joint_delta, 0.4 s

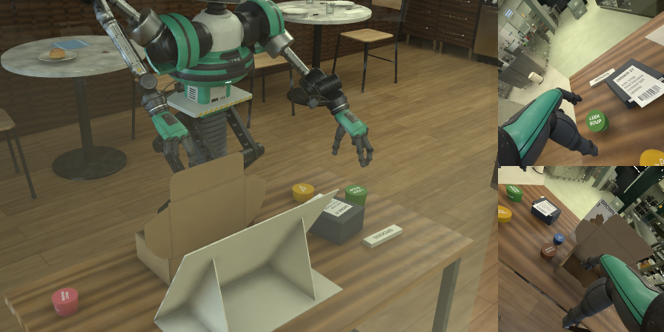R joints 26 142 -59 144 43 -6 71, 294 -401 204, 0 0 -100, 100 0 0, 96, tips 15 -12 123, 23 106 124, 6 106 125, -10 40 66, -21 39 60. L joints 51 13 -47 89 16 -87 46, 576 23 161, -1 0 -100, -100 0 1, 93, tips 15 5 125, 24 -102 126, 6 -103 126, -10 -40 66, -21 -39 60. Torso joints 281. Base. Camera 1418 -1303 888, -62 65 -44, 72 69 0

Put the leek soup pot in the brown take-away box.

R500501501500500501500500t500500500i499500500m499500500r500500500l500500501 L522491513430508542472498t500499500i500500500m500503500r500500500l500500500
